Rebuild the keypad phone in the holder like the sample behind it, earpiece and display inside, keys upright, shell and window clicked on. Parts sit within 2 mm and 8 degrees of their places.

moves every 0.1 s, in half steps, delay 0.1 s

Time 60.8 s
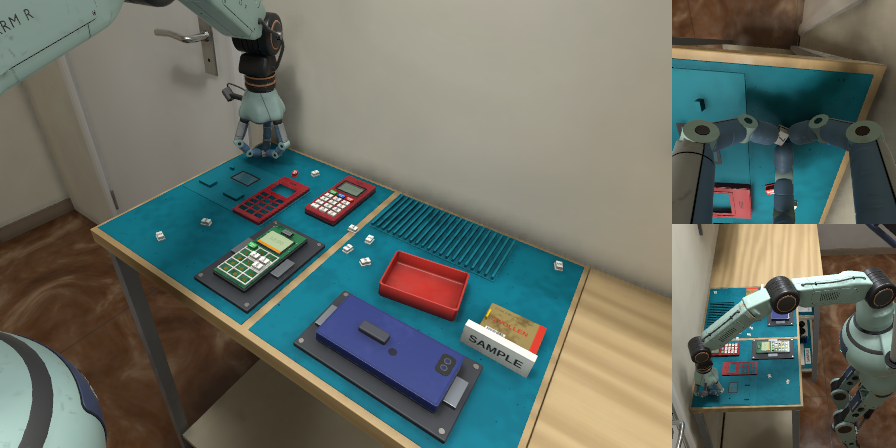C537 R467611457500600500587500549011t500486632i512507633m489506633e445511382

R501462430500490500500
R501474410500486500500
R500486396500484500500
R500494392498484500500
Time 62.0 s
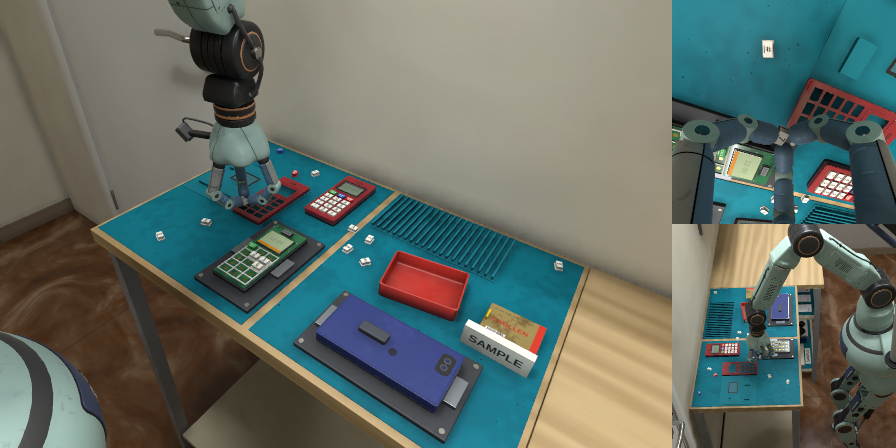C537 R467603396500600501568499573011t500486632i512507633m489506633e448466354

R500500400498486500500
R500506418498488500500
R500514438498492500500
R501518466498496500500
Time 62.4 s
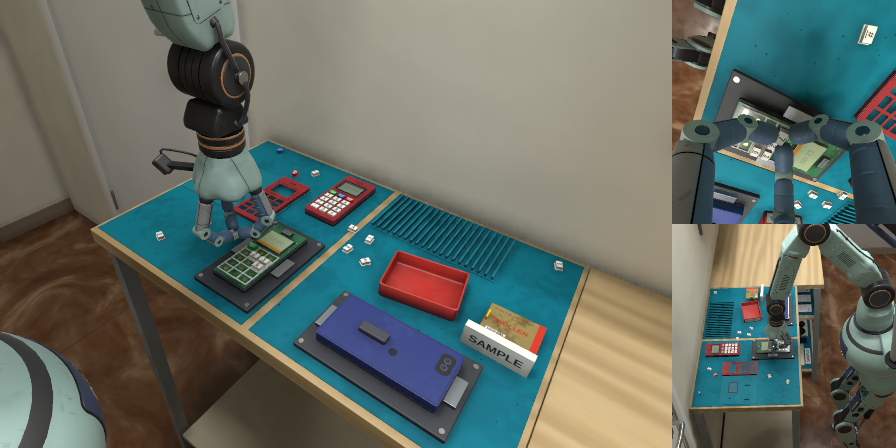C537 R466603374500600501559499581011t500486632i512507633m489506633e450460346

R499518486498498500500
hold
hold
hold
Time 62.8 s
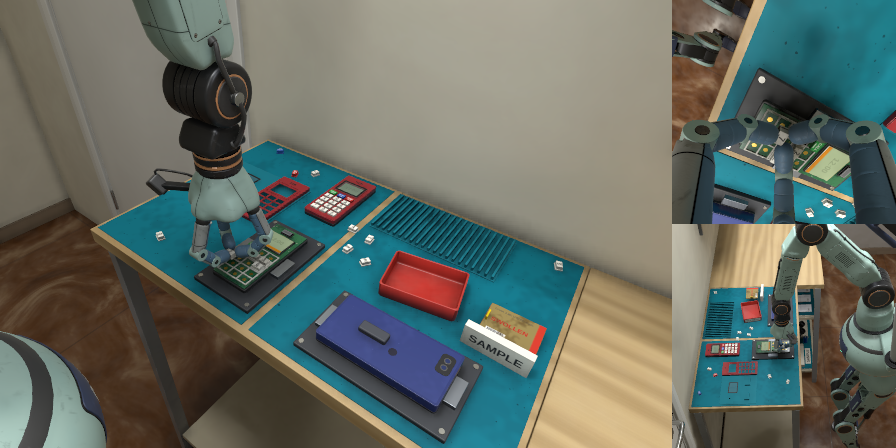C537 R466607369500600500558500582011t500486632i512507633m489506633e452462347

hold
R502506502
R502510502500502500500t500506497i490494492m508494493
R502512500
R502510500500502500500
